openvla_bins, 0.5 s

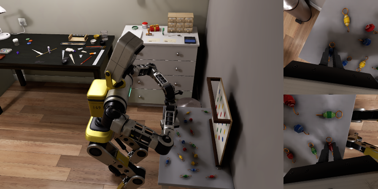R 180 260 1606, 4 80 60, -99 13 -11, 14. L 228 122 1782, 24 75 62, 19 59 -79, 14. Base. Camera 1205, -3 -80 -61

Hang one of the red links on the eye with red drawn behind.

138 103 99 130 186 124 22 133 105 102 109 102 80 22 128 128 128
